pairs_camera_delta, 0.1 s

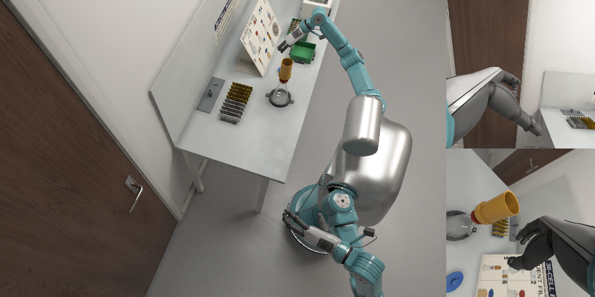R 326 -524 1546, -17 13 98, -85 48 -21, 41, tips 15 18 124, 23 74 126, 7 74 125. L 251 207 929, -19 -46 87, 95 12 27, 96, tips 15 12 123, 21 -106 124, 4 -106 125. Base. Camera 2262, -5 -45 -89

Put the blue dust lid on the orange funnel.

R: position x=+9 y=-8 z=+56 rotation rx=+0.1 ry=+0.7 rz=+0.2 grip=-10 thumb thumb_x=+1 thumb_y=+5 thumb_z=-1 index index_x=+0 index_y=-3 index_z=+0 middle middle_x=+0 middle_y=-2 middle_z=+0 | L: position x=+0 y=+0 z=+0 | base forward=+0 left=+0 turn_left=+0.0
